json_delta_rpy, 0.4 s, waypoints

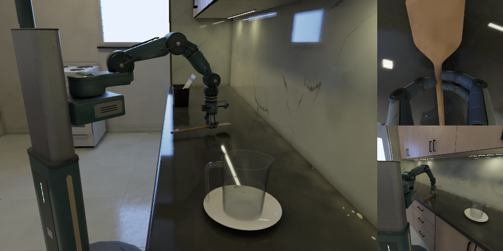R 550 -204 21, 1 0 -100, -44 -90 0, 5, tips 0 -11 107, 10 7 109, -10 8 109. Camera -452 -981 444, 70 64 -31, 68 -74 0

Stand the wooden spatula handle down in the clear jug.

{"arm": {"position": {"x": -68.3, "y": -72.0, "z": 119.5}, "rotation": {"roll": -11.1, "pitch": -13.2, "yaw": -8.4}, "grip": 0.00, "thumb": {"thumb_x": 0.0, "thumb_y": 9.2, "thumb_z": -6.0}, "index": {"index_x": 0.0, "index_y": -8.8, "index_z": -4.3}, "middle": {"middle_x": 0.0, "middle_y": -9.7, "middle_z": -5.5}}}
